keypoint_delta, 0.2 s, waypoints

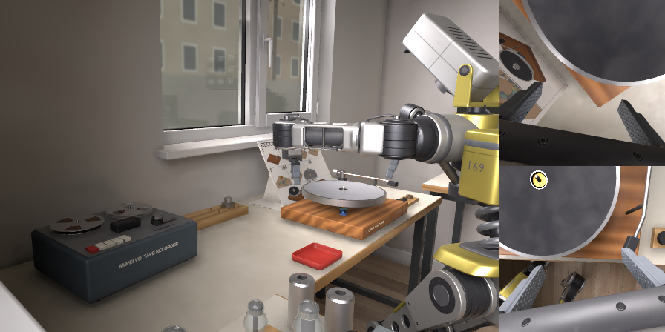R 509 258 1291, -19 97 15, 45 -5 89, 110. L 177 305 1360, 9 100 -2, -4 -1 -100, 110. Base. Camera 1172, 0 19 98, 100 -1 0

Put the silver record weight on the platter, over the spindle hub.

R531492542477500544527491510 L479499493515502549457498462 B500500500
